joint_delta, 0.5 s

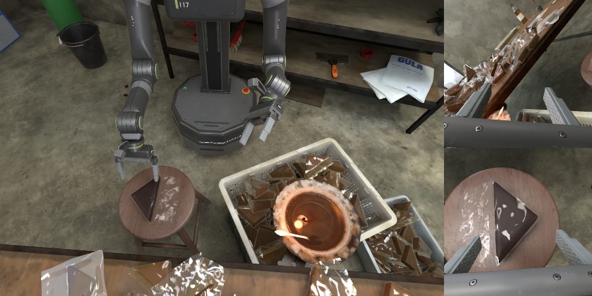R joints 28 1 76 0 -74 7, 652 -198 545, 48 0 -88, 0 -100 0, 110. L joints 6 8 113 36 -40 -73, 597 185 738, 92 -37 -13, -33 -56 -76, 77. Torso joints 488. Camera 996 133 1324, -52 -5 -85, -7 100 -1

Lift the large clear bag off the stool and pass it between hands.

R502501506501493500500 L502501505495495507500 T488
